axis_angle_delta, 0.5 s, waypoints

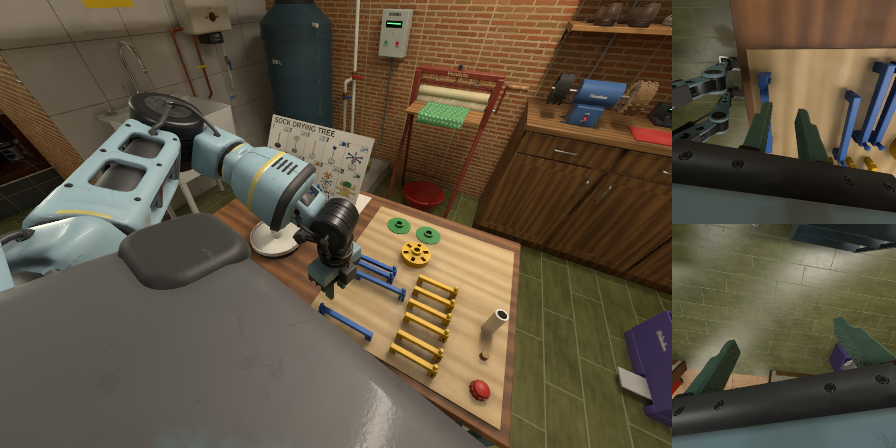R 366 -403 1198, 1 1 -100, 86 51 1, 110. L 347 248 922, 0 0 -100, 100 -9 0, 28. Base. Head 39 44. Camera 107 52 1424, 56 46 -69, 63 -78 0

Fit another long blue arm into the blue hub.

right position: 0.0 0.0 0.0
left position: -2.2 -3.2 -1.6; rotation: -0.03 0.01 1.00 12.9
base: 0.0 0.0 0.0
head: -0.1 -0.1
